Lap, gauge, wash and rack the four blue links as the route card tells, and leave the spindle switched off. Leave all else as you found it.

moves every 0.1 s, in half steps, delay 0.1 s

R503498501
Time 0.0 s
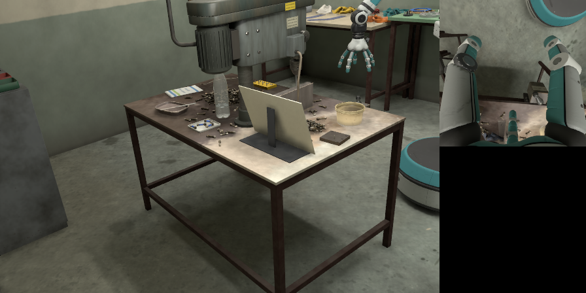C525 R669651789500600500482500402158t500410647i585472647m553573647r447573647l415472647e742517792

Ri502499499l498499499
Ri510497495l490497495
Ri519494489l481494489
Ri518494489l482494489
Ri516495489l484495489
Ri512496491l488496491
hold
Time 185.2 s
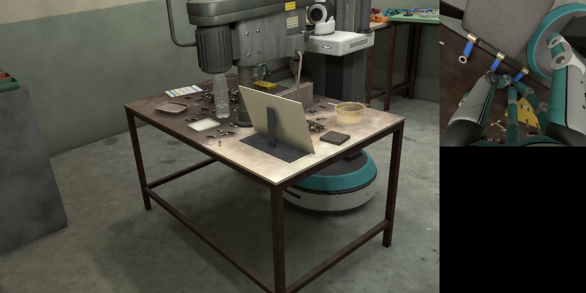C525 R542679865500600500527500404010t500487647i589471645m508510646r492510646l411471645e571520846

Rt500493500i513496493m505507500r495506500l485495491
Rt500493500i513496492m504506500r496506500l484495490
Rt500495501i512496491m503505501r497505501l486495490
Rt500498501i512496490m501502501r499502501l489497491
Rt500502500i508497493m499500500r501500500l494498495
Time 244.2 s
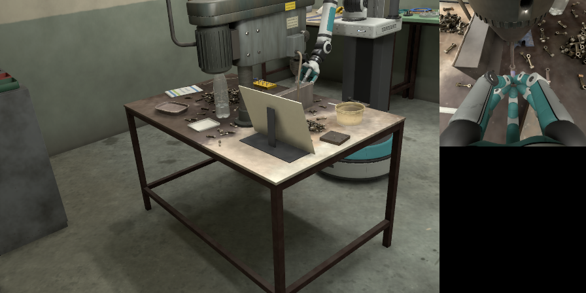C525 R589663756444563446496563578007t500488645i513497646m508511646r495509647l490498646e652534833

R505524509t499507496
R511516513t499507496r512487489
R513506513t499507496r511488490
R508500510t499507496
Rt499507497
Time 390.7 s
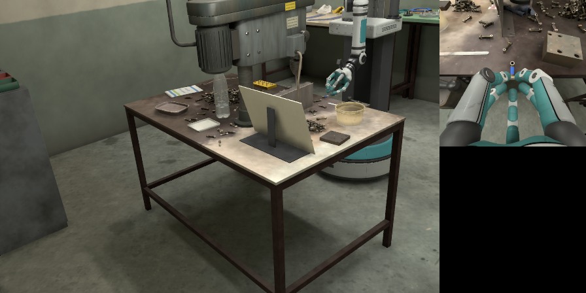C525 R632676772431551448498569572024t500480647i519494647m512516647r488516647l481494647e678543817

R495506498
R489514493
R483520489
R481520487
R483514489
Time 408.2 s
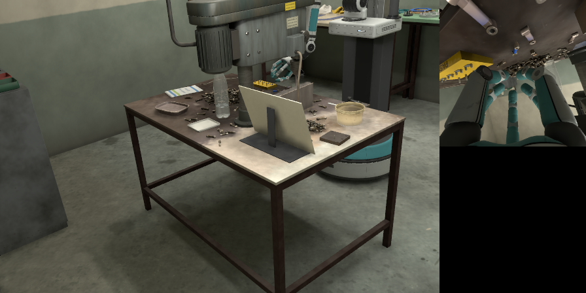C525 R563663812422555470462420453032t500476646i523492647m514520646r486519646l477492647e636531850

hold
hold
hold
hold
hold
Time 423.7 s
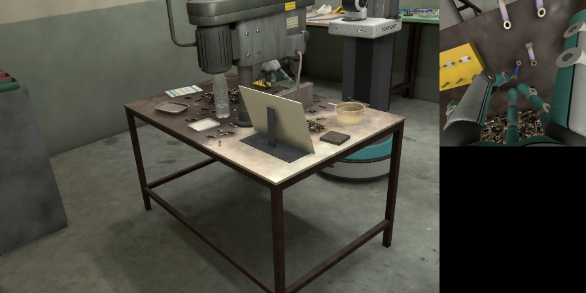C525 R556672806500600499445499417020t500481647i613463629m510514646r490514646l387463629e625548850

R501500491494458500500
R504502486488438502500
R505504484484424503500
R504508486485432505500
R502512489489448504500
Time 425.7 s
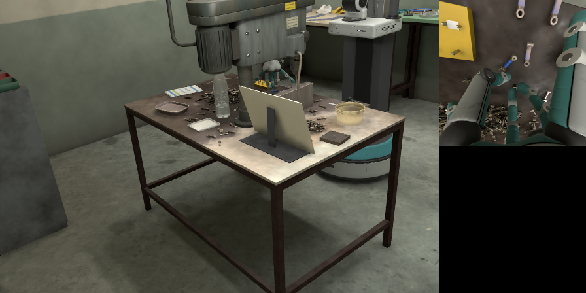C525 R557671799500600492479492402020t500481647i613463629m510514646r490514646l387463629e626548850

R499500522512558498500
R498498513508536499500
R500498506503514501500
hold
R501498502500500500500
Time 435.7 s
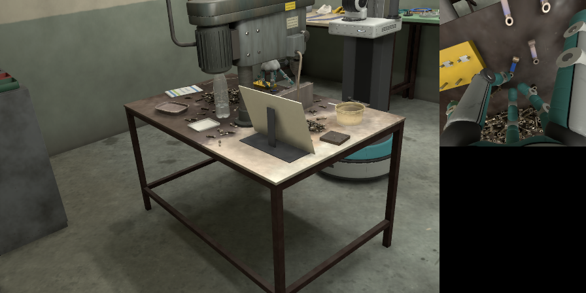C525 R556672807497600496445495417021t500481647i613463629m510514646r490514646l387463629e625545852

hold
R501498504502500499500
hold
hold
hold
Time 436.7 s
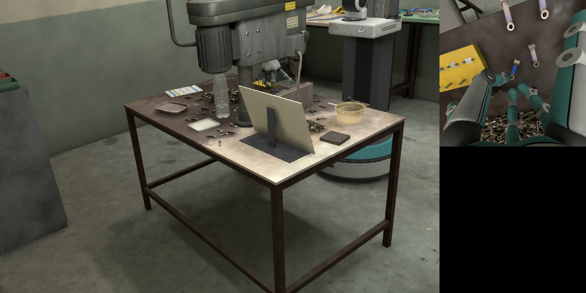C525 R557672807500600500445500417020t500481647i613463629m510514646r490514646l387463629e625547851

hold
hold
hold
hold
hold
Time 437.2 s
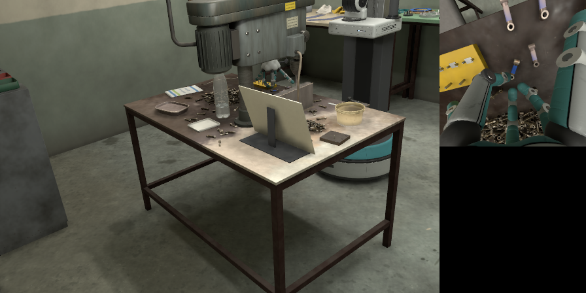C525 R557672807500600500445500417020t500481647i613463629m510514646r490514646l387463629e625547851

hold
hold
hold
hold
R501492502
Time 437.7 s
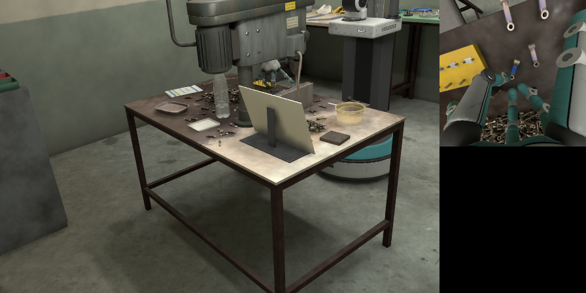C525 R557672807500600500445500417020t500481647i613463629m510514646r490514646l387463629e625547851

R501484502
R501482502500492500500
R501486504500480500500
R502498506500468500500
R500508506500462500500
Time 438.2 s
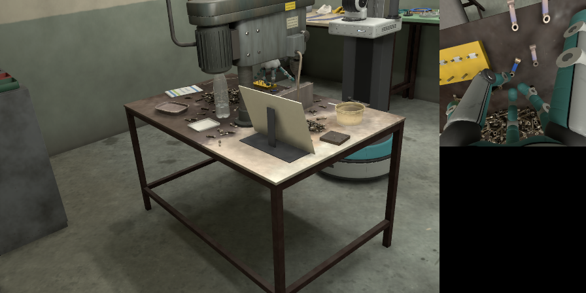C525 R557669807500600500454500411020t500481647i613463629m510514646r490514646l387463629e626545851

R500514506500466500500
R499512504500474500500
R501506504500486500500
hold
hold
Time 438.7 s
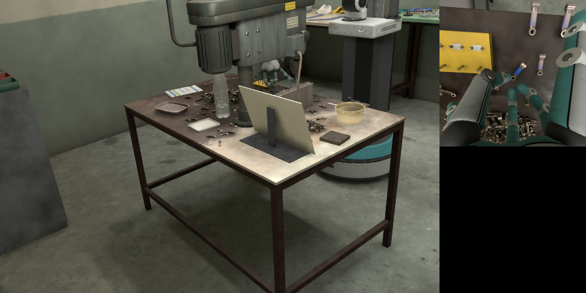C525 R557672808500600500476500403020t500481647i613463629m510514646r490514646l387463629e625547851

hold
hold
hold
hold
hold
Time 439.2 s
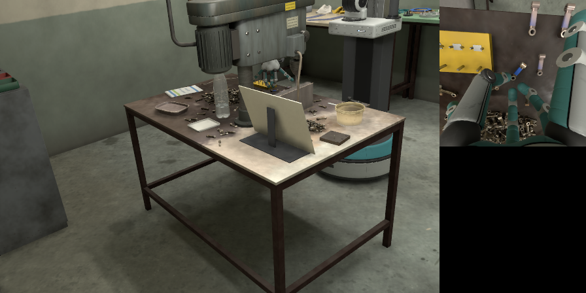C525 R556672808500600500476500403020t500481647i613463629m510514646r490514646l387463629e625547851

hold
hold
R500506500
R500516500
R500524500
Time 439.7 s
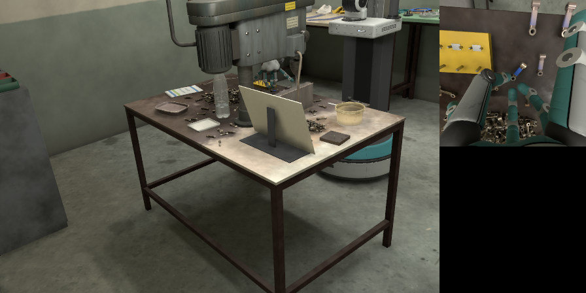C525 R556673808500600500476500403020t500481647i613463629m510514646r490514646l387463629e625547851

R502526499
R502522499
R501514502
hold
hold
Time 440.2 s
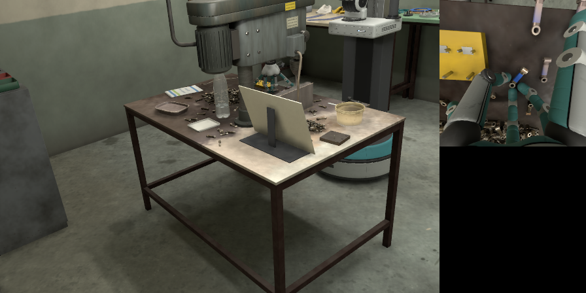C525 R556679807500600500476500403020t500481647i613463629m510514646r490514646l387463629e624552850

Rt500502500m499499500r501499500
Rt500505500m497496500r503496500
Rt500505500
Rt500505500m497496500r503496500
Rt500505500m497496500r503496500
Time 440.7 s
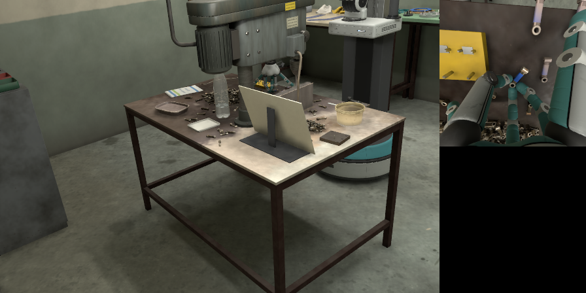C525 R556679808500600500476500403013t500485647i613463629m509512647r491512647l387463629e624552850

Rt500505500m497496500r503496500
R501500502t500502499m499499499r501499499
Rt500505496i499500501m497496496r503496496l502501502
Rt500509493i496501504m495493494r505493494l505502505
Rt500511493i493502507m494492494r506492494l506502505
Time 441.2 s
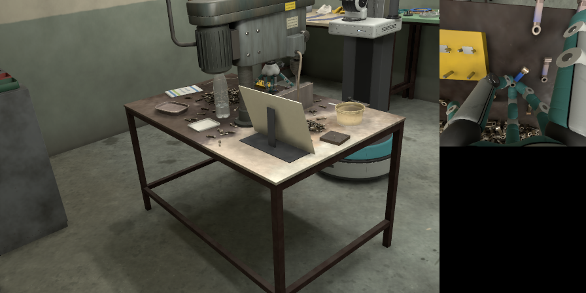C525 R556679808500600500476500403008t500488647i613463629m507510646r493510647l388464630e624552850

Ri493502506l506502505
Ri493502506l506502505
Ri494502505l506502505
Rl506502505
hold
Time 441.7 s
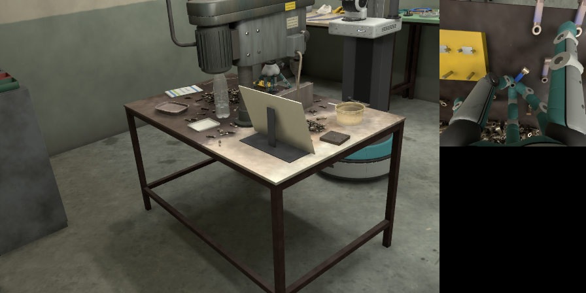C525 R556679808500600500476500403007t500489646i603466638m507509646r493509646l396466637e624552850

hold
Ri498501501
hold
hold
Ri496501502
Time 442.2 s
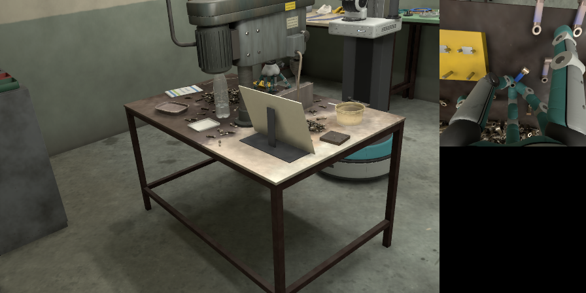C525 R556679808500600500476500403007t500489646i599468640m507509646r493509646l400468640e624552850

Ri495502503
R501494502
R503484501i495501502
R509472497498496501500
R526460489498488501500i497501501
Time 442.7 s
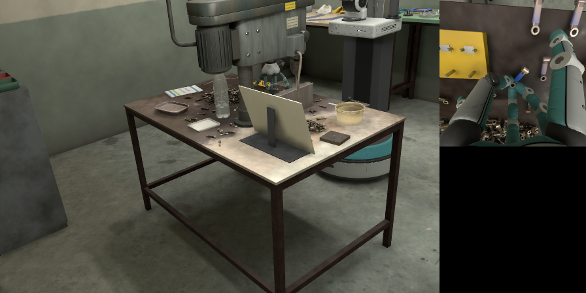C525 R557677807500600500476500403007t500489646i593470644m507509646r493509646l400468640e624551850

R547454478500478500500i497501501
R568458464500472500500
R583470451500472500500
R588482443502480499500
R589488438503486501500
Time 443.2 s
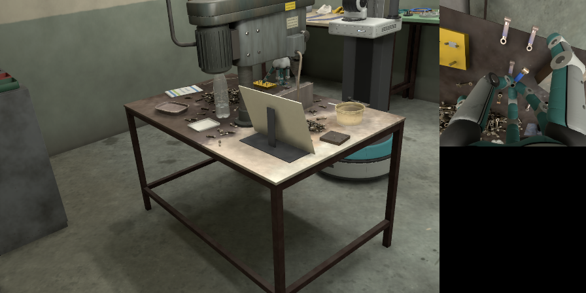C525 R573667797499600500498500400007t500489646i589471645m507509646r493509646l400468640e633538847

R590492436500488500500
R589492434500488500500
R588494436502488499500
R586494437502488499500
R586496437500488500500
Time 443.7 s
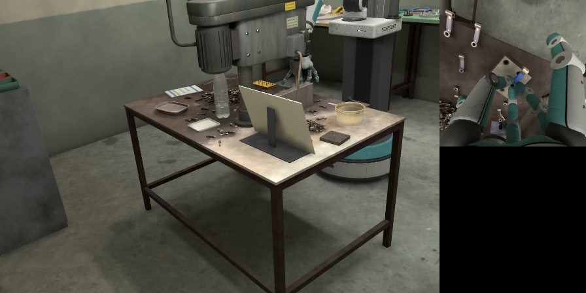C525 R598665779498600501509502400007t500489646i589471645m507509646r493509646l400468640e646534838

R582504438499484498500
R576518445499474496500
R561526456497472497500
R541526471497476499500
R523518486497484499500
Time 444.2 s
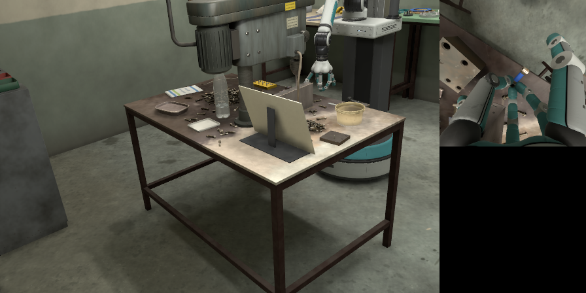C525 R618670764499600501529501404007t500489646i589471645m507509646r493509646l400468640e655536829

R509506497497492499500
hold
hold
hold
hold
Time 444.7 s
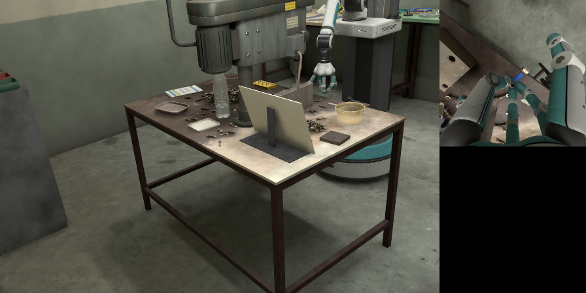C525 R620672763500600500535500406007t500489646i589471645m507509646r493509646l400468640e656538827

hold
hold
hold
hold
hold
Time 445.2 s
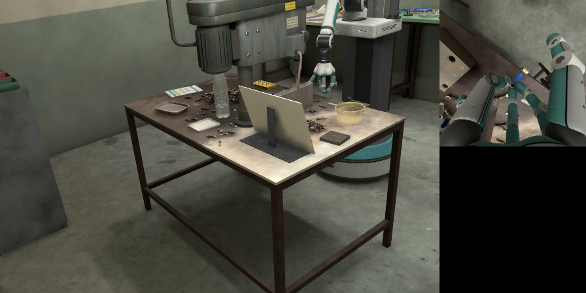C525 R620672763500600500535500406007t500489646i589471645m507509646r493509646l400468640e656538827

hold
hold
hold
hold
hold
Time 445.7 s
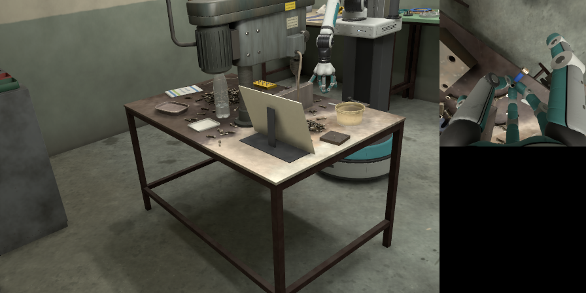C525 R620672763500600500535500406007t500489646i589471645m507509646r493509646l400468640e656538827

hold
hold
hold
hold
hold
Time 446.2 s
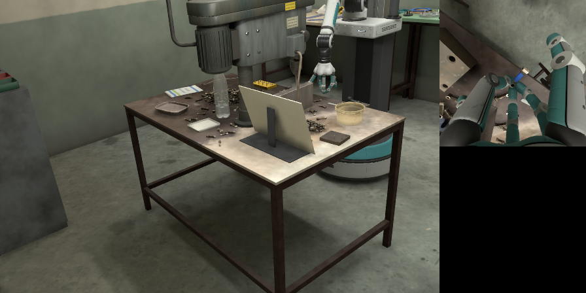C525 R620672763500600500535500406007t500489646i589471645m507509646r493509646l400468640e656538827

hold
hold
R500506500
R497514499
R497520497
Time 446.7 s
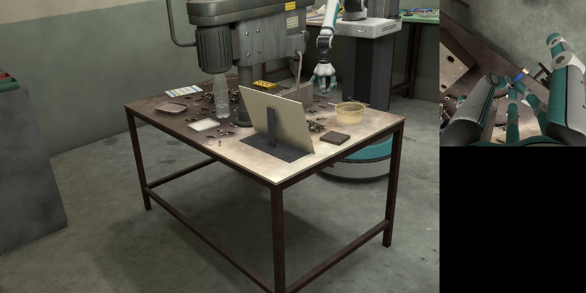C525 R620673762500600500535500406007t500489646i589471645m507509646r493509646l400468640e656539827

R497524497
R498522501
R499514503
R501508504
Rt500507496m496494496r504494496
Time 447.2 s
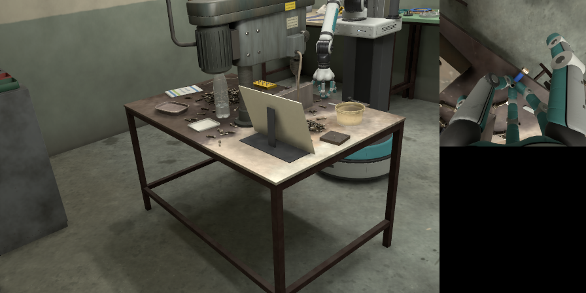C525 R619679762500600500535500406007t500489646i589471645m507509646r493509646l400468640e655543825

Rt500503499m499498499r501498499
Rt500499500m500501500r500501500
Rm500501500r500501500
Rt500499500m501501500r500501500
Rt500499500r499501500
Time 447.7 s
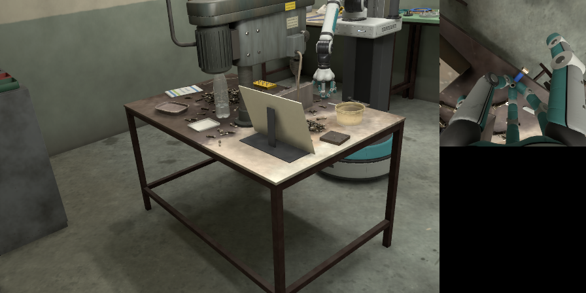C525 R619679762500600500535500406009t500487646i589471645m507510646r492510646l400468640e655544825

Rt500496500i502500499m502503500r498503500l499500499
Rt500494500m503504500r497504500
Rt500494500m503505500r497504500
Rt500495500m503504500r497504500
Rl500500501
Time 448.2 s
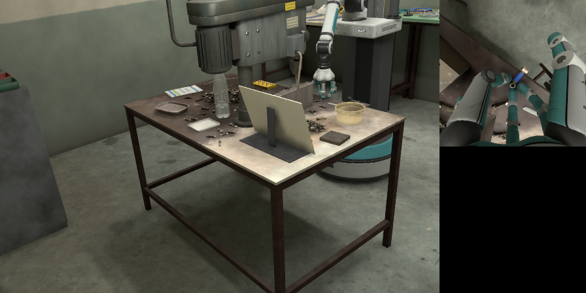C525 R619679762500600500535500406018t500482646i591471644m510514646r490514646l400468640e655544825

Rm501501500r499501500l501500501
Rt500501500i521493486m500499500r501499500l489496490
Rt500505498i518494489m497496498r503496498l491497492
Rt500509496i508497496m495493497r505493497l495498496
Rt500508496i494502504m495494496r504494496l501500501
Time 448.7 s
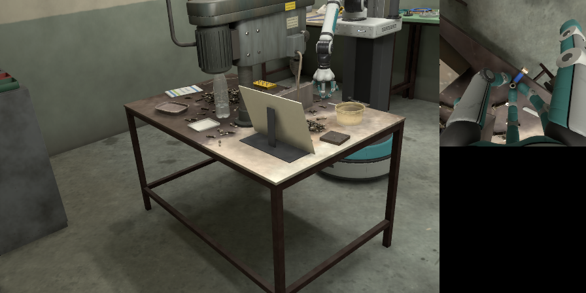C525 R619679762500600500535500406017t500484644i607465634m510513645r490513645l395466636e655544825

Ri494502505m497496498r503496498l503501502
Rt500494504i508497493m503504503r497504503l493498493
Rt500497502i508497493m502502502r499502502l493498494
Rt500499500i502499498m500500501r500500501l501500500
Rt500497502i505499496m502503502r498503502l496498496
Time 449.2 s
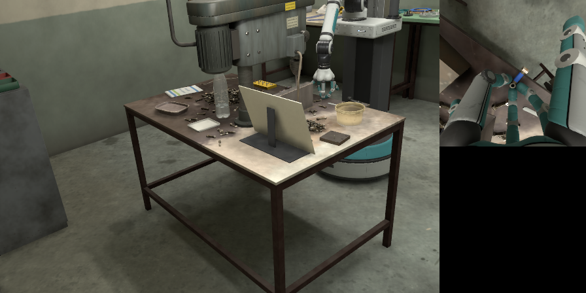C525 R619679762500600500535500406015t500484645i608465633m509512645r491512645l392465633e655544825

Rr498503501
Rm502503501r498503501l494498495
Ri502499498
Rm501502501
hold
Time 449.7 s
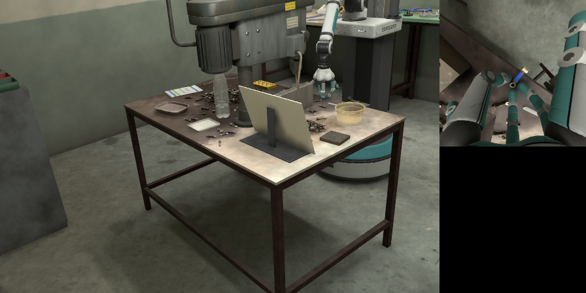C525 R619679762500600500535500406020t500483646i613464629m511514646r489515646l387463629e655544825

Rm500501500
Rt500498500
Rt500498500
Rt500497501
Rt500498501
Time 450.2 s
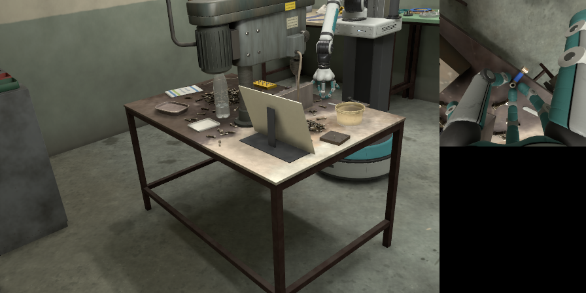C525 R619679762500600500535500406021t500482646i613463629m511515646r489515646l387463629e655544825

hold
hold
hold
R501492502
R501484502r500501501
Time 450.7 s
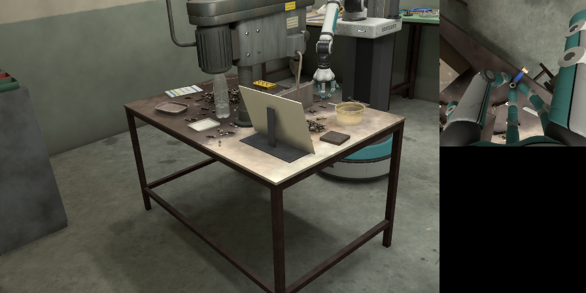C525 R619679762500600500535500406021t500481646i613463629m510515646r489515646l387463629e655544825

R503468503t500500501
R506456506t500501500
R512448511r500499500
R516450516
R515460514
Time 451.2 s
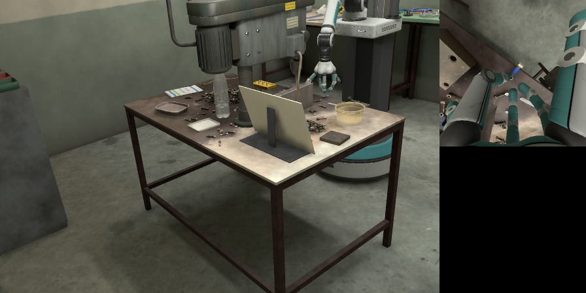C525 R621670763500600500535500406022t500481647i613463629m511515646r489516647l387463629e657537828

R512472511
R506486506
R501494504
hold
hold
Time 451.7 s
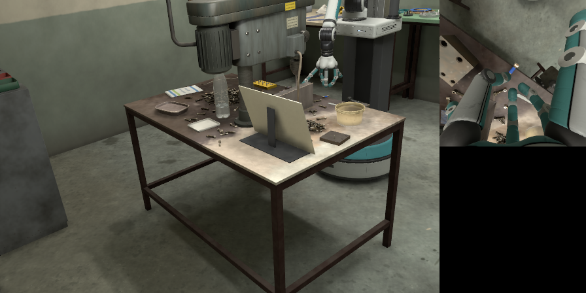C525 R623664765500600500535500406021t500481647i613463629m511515646r489515647l387463629e659531830

hold
hold
Rt500499500i499500501m501501501r499501500l501500501
Rt500487504i495502505m509511505r492512504l505502505
Rt500463507i486505511m523531507r477531507l514505511
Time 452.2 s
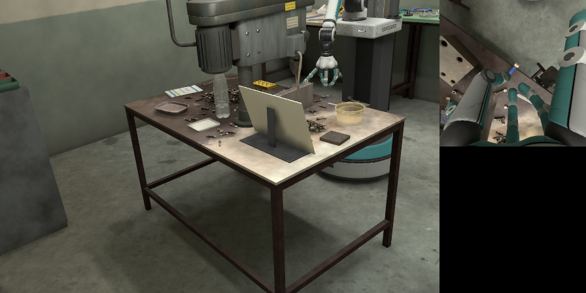C525 R623664765500600500535500406023t500480647i613463629m511516647r489515647l387463629e659531830

Rt500447503i478507515m535547502r465548502l522508515
Rt500446496i478507513m534546495r466547495l522507513
Rt500463493i485505508m523531493l515505508
hold
Rt500493497
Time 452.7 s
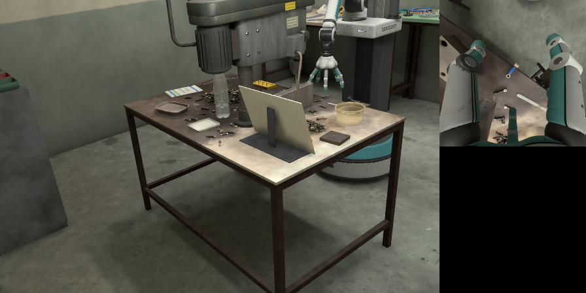C525 R623664765500600500535500406156t500414648i588472646m551569648r449569648l412472646e659531830

hold
Rt500499500i499500500
hold
hold
hold
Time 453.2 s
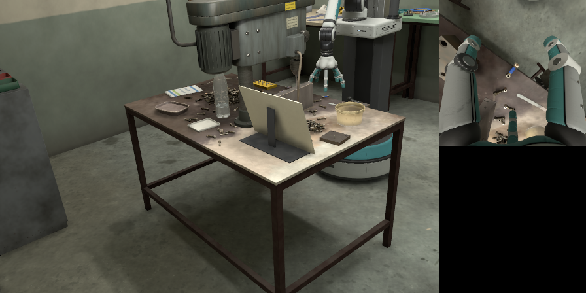C525 R623664765500600500535500406158t500410647i585472647m553572647r447573646l414472647e659531830

R501498502500502500500t500501500r500499500l501500500
R505500502498510501500t500504500i497501500m498497500r503496500l504501500
R509500501494522500500t500507500i493502500m496495500r505494500l507502500
R515502499487542500500t500510500i491503500m494492500r506492500l509503500
R520506502483558499500t500510500i490503500m494492500r506492500l510503500
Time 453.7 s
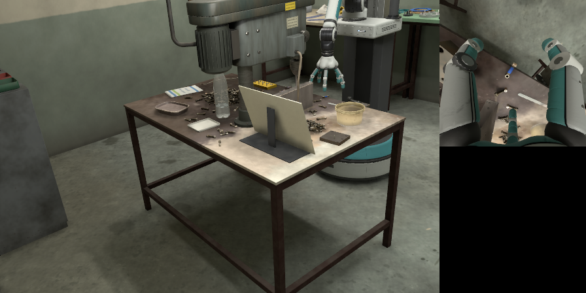C525 R624664764499600497522497403152t500415647i580474647m550568647r451567647l420474647e660531831

R522506501480566496500t500508500i490503500m494492500r506492500l510503500
R520504502479570494500t500506500i490503500m494492500r506491500l510503500
R518502502479572494500t500505500i490503500m494492500r506491500l510503500
R516500503479572494500t500506500i490503500m494492500r507491500l510503500
R513500506478572493500t500507500i490503500m494492500r507491500l510503500
